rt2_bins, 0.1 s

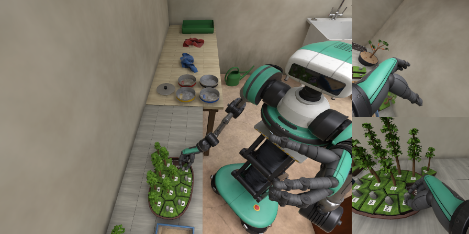R 502 -217 58, 55 35 -76, 58 -82 4, 6, tips 17 35 124, 16 66 125, 7 45 63, -10 43 56, -22 41 51. L 524 131 681, 61 -79 -2, -79 -60 -13, 96, tips 15 12 123, 21 -106 124, 4 -106 125, -13 -107 122, -28 -104 102. Base. Camera 763 171 1001, -34 -58 -74, -83 56 -5

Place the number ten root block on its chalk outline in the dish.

0 124 126 132 130 131 128 230 128 127 128 128 130 128 128 128 128 128 128 128 128 128 128 128 128 128 128 128 128 0 128 128 128 128 128 128 128 128 128 128 128 128 128 128 128 128 128 128
